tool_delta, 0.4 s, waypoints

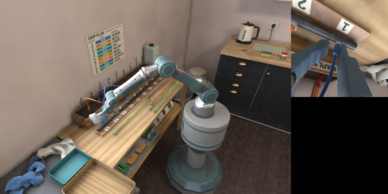R -310 935 968, -40 91 11, -33 -4 -94, 24. Base. Camera 1001, -1 60 80, 100 1 0

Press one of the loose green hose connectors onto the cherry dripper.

R575476440507521477500 B500500500
